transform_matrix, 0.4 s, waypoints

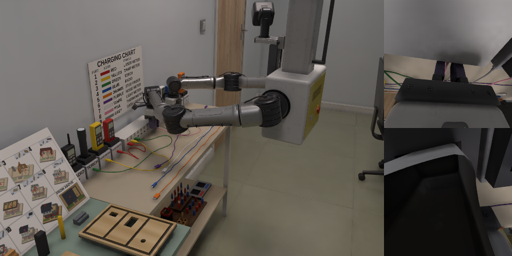R 677 -42 38, 8 1 -100, 12 -99 0, 11. L 656 152 43, -1 0 -100, 13 -99 0, 15. Base. Camera -366 1472 768, 47 -78 -41, -86 -52 0
right matrix: 0.989 0.123 0.084 0.677 0.123 -0.992 0.010 -0.042 0.085 0.000 -0.996 0.038; gripper: 0.011
left matrix: 0.992 0.125 -0.009 0.656 0.125 -0.992 -0.004 0.152 -0.010 0.003 -1.000 0.043; gripper: 0.015
base: 0.000 0.000 0.000

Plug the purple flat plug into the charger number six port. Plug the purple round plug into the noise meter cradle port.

right matrix: 0.989 0.122 0.087 0.678 0.122 -0.992 0.010 -0.042 0.087 0.001 -0.996 0.038; gripper: 0.024
left matrix: 0.992 0.125 -0.007 0.656 0.125 -0.992 -0.005 0.151 -0.007 0.004 -1.000 0.043; gripper: 0.030
